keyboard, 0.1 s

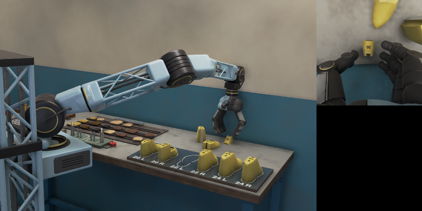R 358 529 1786, -1 100 0, -81 -1 58, 53, tips 0 -39 175, 30 37 178, 0 37 178, -30 37 178. Base. Camera 594, 1 23 97, 100 -3 0

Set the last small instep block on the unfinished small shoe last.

> x1
